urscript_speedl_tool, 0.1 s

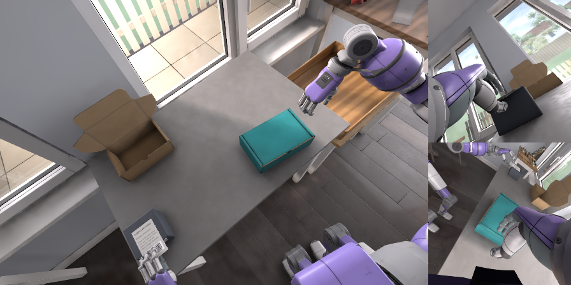R 259 641 428, 15 99 8, -87 17 -47, 44, tips 15 17 125, 21 76 125, 4 76 125, -13 77 121. L -282 717 -18, -55 42 72, 26 91 -34, 26, tips 15 -26 125, 21 -67 126, 4 -68 125, -13 -67 122. Base. Camera 795, -13 89 44, 99 14 0

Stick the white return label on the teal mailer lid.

speedl(in_tool([0.000, 0.000, 0.000, 0.00, 0.00, 0.00]), a=5) # right
rq_move(137) # right
set_thumb([0.000, 0.000, 0.000]) # right
set_index([0.000, 0.000, 0.000]) # right
set_middle([0.000, 0.000, 0.000]) # right
set_ring([0.000, 0.000, 0.000]) # right
speedl(in_tool([-0.001, 0.003, 0.004, 0.00, 0.00, 0.00]), a=5) # left
rq_move(209) # left
set_thumb([0.000, -0.015, 0.000]) # left
set_index([0.000, 0.020, 0.000]) # left
set_middle([0.000, 0.015, 0.000]) # left
set_ring([0.000, 0.016, 0.000]) # left
set_base([0.000, 0.000, 0.00])
